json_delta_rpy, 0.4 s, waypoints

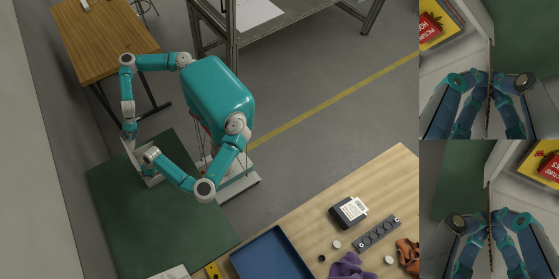R 507 -125 184, 34 17 -92, 26 93 27, 2, tips 0 -7 123, 7 0 123, 0 9 122, -6 0 123. L 512 134 186, 33 -18 -92, -21 94 -26, 2, tips 0 7 122, 7 0 122, 0 -8 122, -7 0 123. Base. Camera 401 814 1396, -19 -48 -86, -86 50 -9

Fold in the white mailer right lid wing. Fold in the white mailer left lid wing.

{"right": {"position": {"x": -14.6, "y": 20.6, "z": -4.0}, "rotation": {"roll": 1.7, "pitch": -4.1, "yaw": -25.0}, "grip": 0.00, "thumb": {"thumb_x": 0.0, "thumb_y": 26.8, "thumb_z": -21.4}, "index": {"index_x": -33.4, "index_y": 0.0, "index_z": -30.2}, "middle": {"middle_x": 0.0, "middle_y": -34.3, "middle_z": -31.1}, "ring": {"ring_x": 33.1, "ring_y": 0.0, "ring_z": -31.1}}, "left": {"position": {"x": -15.6, "y": -22.3, "z": -3.2}, "rotation": {"roll": -2.6, "pitch": -4.0, "yaw": 25.1}, "grip": 0.00, "thumb": {"thumb_x": 0.0, "thumb_y": -25.4, "thumb_z": -20.2}, "index": {"index_x": -32.1, "index_y": 0.0, "index_z": -29.2}, "middle": {"middle_x": 0.0, "middle_y": 32.4, "middle_z": -29.5}, "ring": {"ring_x": 33.3, "ring_y": 0.0, "ring_z": -31.2}}, "base": {"forward": 0.6, "left": 0.0, "turn_left": 0.0}}
